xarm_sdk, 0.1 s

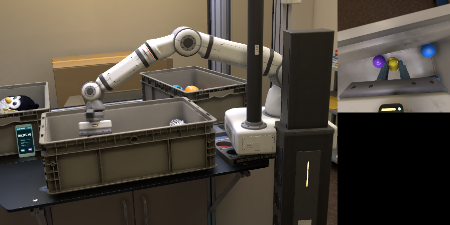R -103 702 99, -34 -3 -94, -10 99 0, 27. Base. Camera -1403 472 626, 96 -2 -28, -3 -100 -5
arm.set_servo_cartesian([-103.5, 702.2, 99.3, 179.9, -19.8, -174.2])
arm.set_gripper_position(207)
base.move(0.0, 0.0, 0.0)

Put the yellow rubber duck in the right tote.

arm.set_servo_cartesian([-85.5, 692.8, 140.6, 180.1, -19.6, -175.1])
arm.set_gripper_position(190)
base.move(0.1, 0.1, 0.0)
